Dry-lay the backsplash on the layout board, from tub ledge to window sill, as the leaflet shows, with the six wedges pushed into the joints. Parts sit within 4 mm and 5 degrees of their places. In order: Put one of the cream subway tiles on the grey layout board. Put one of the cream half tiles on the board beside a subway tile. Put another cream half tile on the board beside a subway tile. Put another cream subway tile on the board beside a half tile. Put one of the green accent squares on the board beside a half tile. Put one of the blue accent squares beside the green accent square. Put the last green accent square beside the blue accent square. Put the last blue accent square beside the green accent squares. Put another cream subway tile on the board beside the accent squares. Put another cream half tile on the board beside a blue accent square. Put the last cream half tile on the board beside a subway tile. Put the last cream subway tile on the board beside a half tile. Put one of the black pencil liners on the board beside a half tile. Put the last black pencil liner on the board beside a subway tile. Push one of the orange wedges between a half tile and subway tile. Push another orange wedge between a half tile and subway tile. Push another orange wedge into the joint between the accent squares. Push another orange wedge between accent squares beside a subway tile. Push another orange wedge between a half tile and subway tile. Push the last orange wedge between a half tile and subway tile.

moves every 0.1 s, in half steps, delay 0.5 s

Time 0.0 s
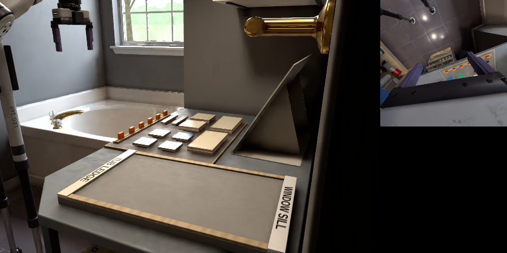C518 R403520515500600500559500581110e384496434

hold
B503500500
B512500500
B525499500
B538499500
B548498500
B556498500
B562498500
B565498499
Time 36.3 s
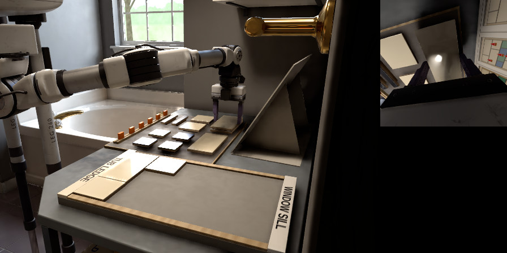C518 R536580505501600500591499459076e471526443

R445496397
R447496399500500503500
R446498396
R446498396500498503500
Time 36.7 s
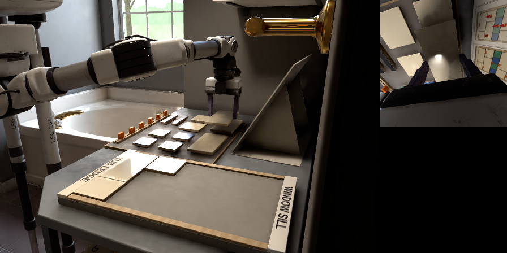C518 R529574492501600500591499459076e468521428

R446498396499498504500
R448498397
R448498397500500503500
R445498397
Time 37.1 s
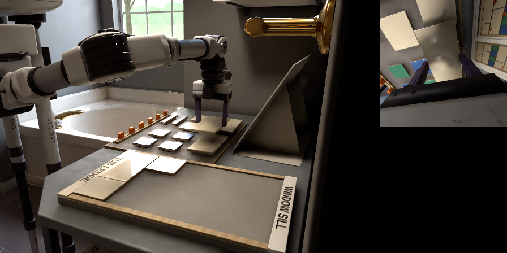C518 R518573470500600501591500459076e460517404

R445500397500500503500
R448500397500500503500
R448498397500500503500
R447498399500500503500
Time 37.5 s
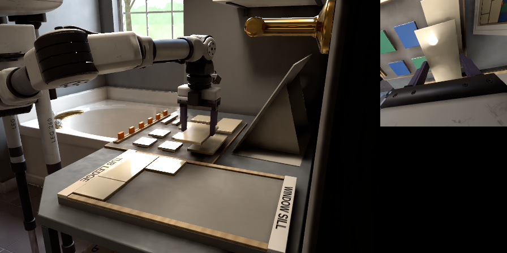C518 R506573448498600501592502460076e447516385

R447498399
R448500400500500503500
R448502400
R453510408
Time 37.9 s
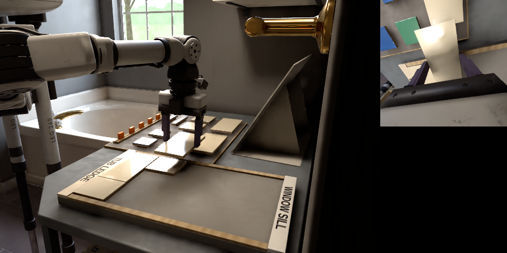C518 R494573427497600502592503460076e429517370

R459518419
R474526447
R489526475499500502500
R497516493
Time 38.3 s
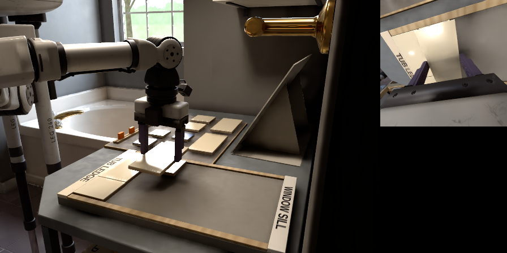C518 R483574405495600502592505460076e410519360

R498506499
hold
R500500500
hold
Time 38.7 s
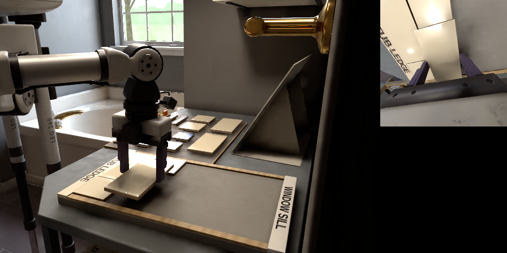C518 R475578391495600502592506460076e395522355

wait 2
R500500503
R502504504
R502508504
R500510503
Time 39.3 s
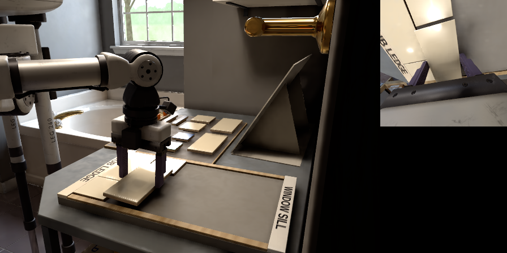C518 R475580390494600502592506460076e395523355

R499510502
R500508500
R500506500
R500506500
R499504502500500500510
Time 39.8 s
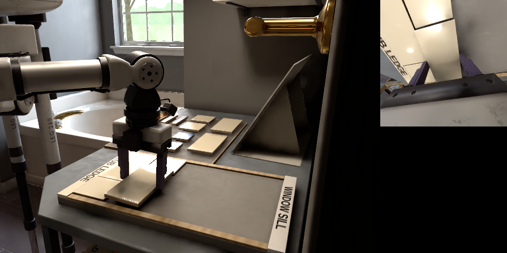C518 R475581391494600502591506460076e395524355

R500502500500500500507
hold
hold
hold
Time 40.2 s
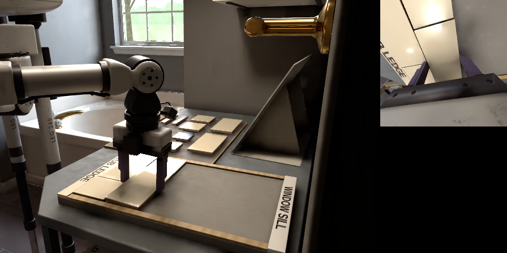C518 R475583391494600502591506460076e396525355

hold
hold
hold
R500484500
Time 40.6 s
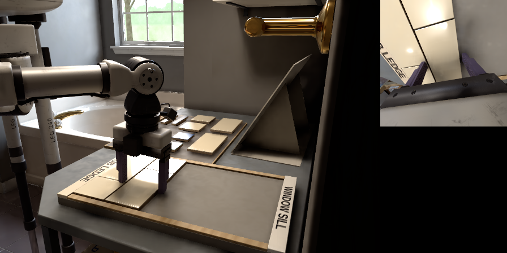C518 R475583391494600502591506460083e396525355

R499470504500500500497
R503458524
R509456553
R515468579500500497500
R517486598
R518498606500502497500
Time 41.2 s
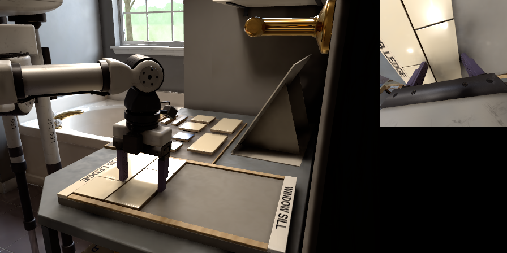C518 R475581391495600502591506460083e396524355

R520500607500502497496
R520500607500500497500
R519500609500500497500
R520500607500500497500
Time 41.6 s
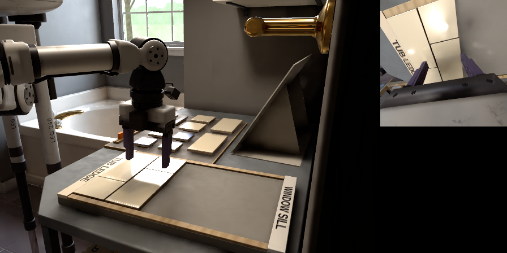C518 R478574404496600501592504460080e401519357

R519502604500500497497
R517510598500500497500
R515518586
R511524557
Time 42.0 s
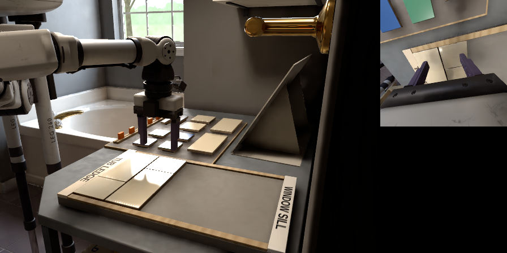C518 R482574427498600501591502459076e416516363

R506524526501500498500
R501516508
R499506502
R500502500
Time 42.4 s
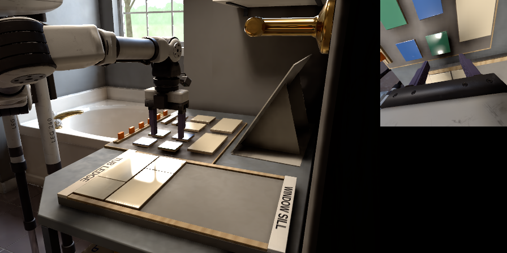C518 R486575449499600500591500459073e433512374

hold
hold
hold
hold
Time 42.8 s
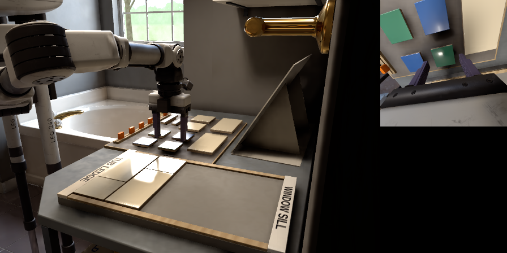C518 R487579454500600500591500459073e439514379

R500508500
R500518500
R500522500
R500522500500500500487
R500516500
R500510500
hold
